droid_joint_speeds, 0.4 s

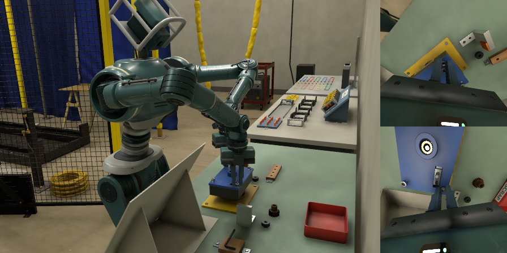R joints 103 20 -125 102 -83 59 141, 426 -78 924, 0 0 -100, 91 41 0, 12. L joints 96 26 -116 120 83 -67 -137, 337 74 923, 0 0 -100, 78 63 0, 12. Torso joints 454. Base. Camera 755 -1127 1434, -41 87 -27, 91 42 -3

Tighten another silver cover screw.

[0.02, -0.01, -0.03, 0.01, 0.01, -0.04, 0.36, 1.00, 0.02, -0.01, -0.03, 0.00, 0.01, 0.02, -0.34, 1.00, 0.001, 0.000, 0.000, 0.000]
